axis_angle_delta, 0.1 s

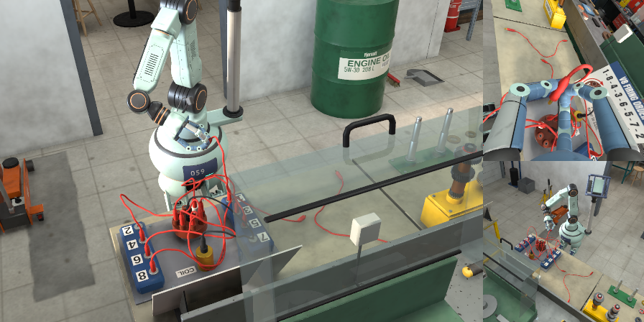R 338 -47 352, 52 69 -50, 80 -60 0, 8, tips 0 -18 145, 5 7 142, -6 7 141. Base. Camera 1617 -423 1280, -74 29 -60, 38 92 -3

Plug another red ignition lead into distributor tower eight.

position: -0.7 -4.8 -3.1; rotation: 0.31 -0.23 -0.92 6.5; gripper: 0.9; thumb: 0.0 2.4 -1.3; index: -2.1 -1.7 -1.9; middle: 1.9 -1.4 -1.5
